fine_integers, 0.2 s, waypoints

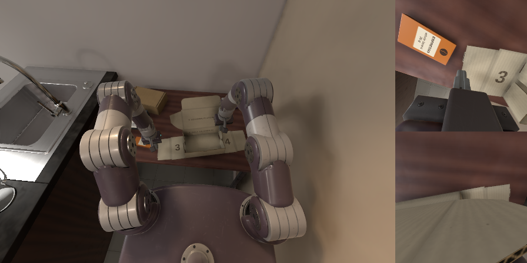R 534 -105 864, 10 2 -100, 18 -98 0, 0. L 414 265 822, 0 -1 -100, 18 -98 1, 0. Base. Head 3 57. Camera 9 5 1622, 54 3 -84, 5 -100 0
53411,-10530,86437,-31182,-2869,-1540,0,41356,26534,82163,31227,2904,58,0,0,0,0,525,9951

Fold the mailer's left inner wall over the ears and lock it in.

53269,-10501,85169,-31175,-2874,-1335,0,41140,27879,80377,31322,2908,94,43,-15,1,0,525,9951
